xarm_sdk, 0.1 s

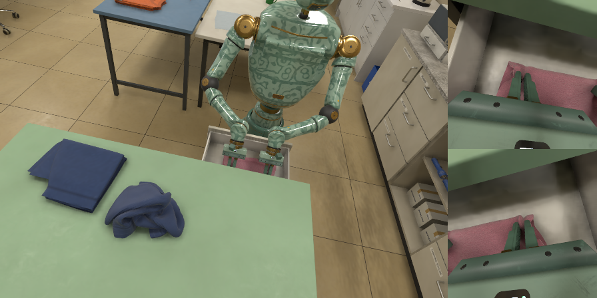R 532 -169 704, 56 0 -83, 0 -100 0, 11. L 529 10 705, 57 0 -82, -1 -100 -1, 8. Base. Camera 1368 -222 1756, -68 0 -74, -15 98 14
right.set_servo_cartesian([531.9, -169.0, 703.8, 179.7, -34.3, 0.1])
right.set_gripper_position(86)
left.set_servo_cartesian([528.7, 9.9, 705.2, -179.1, -34.8, -1.3])
left.set_gripper_position(60)
base.move(0.0, 0.0, 0.0)

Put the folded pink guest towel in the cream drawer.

right.set_servo_cartesian([531.8, -172.9, 702.3, 179.1, -34.2, 0.4])
right.set_gripper_position(163)
left.set_servo_cartesian([528.5, 13.9, 702.7, -178.5, -34.8, -1.7])
left.set_gripper_position(137)
base.move(-0.1, 0.0, 0.0)
